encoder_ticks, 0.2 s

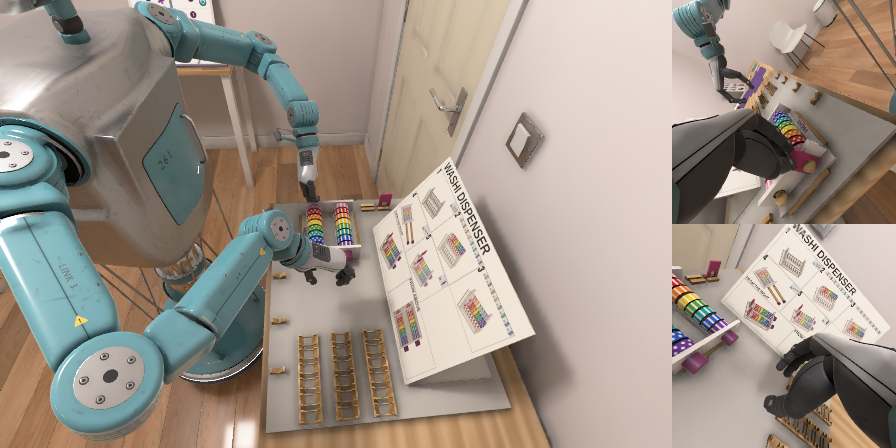R joints 75 53 -92 122 34 -68 74, 463 -186 129, 0 0 -100, 99 12 0, 40, tips 15 19 124, 23 75 126, 7 74 125. L joints 58 50 -79 112 72 -41 -34, 413 107 83, 21 -5 -98, -5 100 -7, 0, tips 15 -40 124, 23 -54 125, 7 -53 125. Torso joints 347. Base. Camera 470 -543 760, 1 63 -78, 100 2 4
2904,2650,1004,3440,2437,1273,2889,40,15,19,124,23,75,126,7,74,125,2708,2616,1153,3325,2871,1579,1656,0,15,-40,124,23,-54,125,7,-53,125,347,0,0,2048

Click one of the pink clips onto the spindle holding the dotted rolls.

2904,2651,1004,3440,2436,1273,2889,41,15,19,124,23,75,126,7,74,125,2709,2616,1154,3329,2869,1578,1660,0,17,-60,116,22,-46,121,5,-43,120,347,0,0,2048
